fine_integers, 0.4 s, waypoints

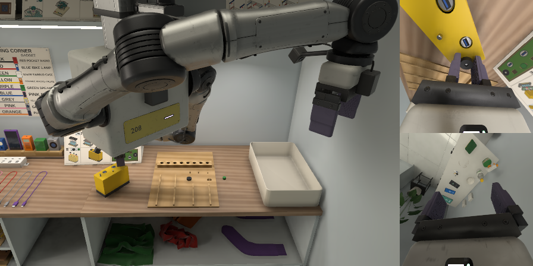R 579 31 723, 0 0 -100, 0 100 0, 94. L -388 138 121, 0 1 -100, -87 49 0, 25. Base. Camera 735 -486 944, -60 64 -47, 72 69 2
57862,3144,72313,6,31416,16,9400,-38821,13778,12093,-15867,27064,63,2454,0,0,0

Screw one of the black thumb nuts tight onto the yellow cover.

57830,3240,72305,5,31414,15,9400,-38916,13750,12093,-15861,27065,66,3954,-7,-14,0
